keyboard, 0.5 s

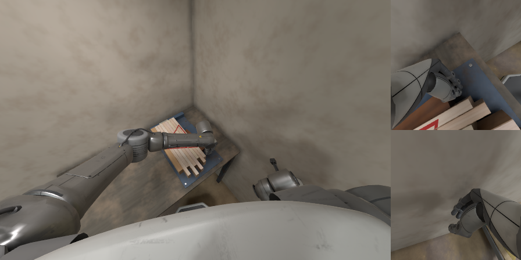R 420 678 152, 1 99 11, 100 -1 -5, 23, tips 15 31 134, 25 70 135, 7 70 135, -11 71 131. L 76 776 376, -28 90 -32, -74 -42 -52, 0, tips 18 -45 134, 25 -55 135, 6 -54 135, -10 -54 131. Base. Head -10 54. Camera 805, 0 81 58, 100 0 0

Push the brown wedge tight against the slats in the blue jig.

R> a1 w2 L> d18 r2 s15 z31 thumb -3 21 1 index 1 -23 1 middle 1 -21 0 ring 1 -19 1 B 0 0 0.1
